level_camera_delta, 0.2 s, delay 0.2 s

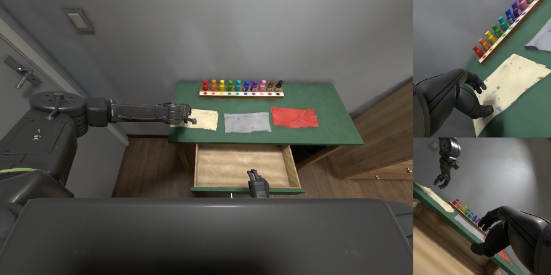R 178 620 142, -2 70 72, -3 -72 70, 35, tips 12 16 104, 20 63 105, 5 63 105, -8 34 55, -18 33 49. L -96 615 438, 1 100 6, -16 6 -98, 34, tips 13 -16 104, 20 -63 105, 5 -63 105, -8 -34 55, -18 -33 50. Base. Head 0 62. Camera 1492, 0 88 47, 100 0 0

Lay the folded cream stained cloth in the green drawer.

R477491609470497499501t500500500i500499500m500500500r500500500l500500500 L501499515498501500499t500500500i500500500m500500500r500500500l501500500 B500500500 E500500
